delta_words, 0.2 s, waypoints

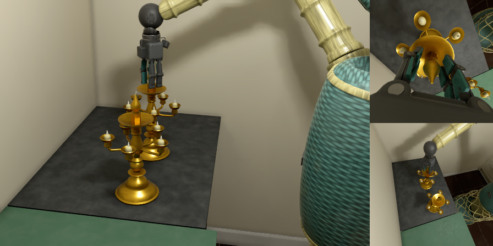R -105 474 1395, 1 100 -1, 53 -1 -85, 47. Camera 772, 1 42 91, 100 -3 0

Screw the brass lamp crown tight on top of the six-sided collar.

R up 4 tipaway 0
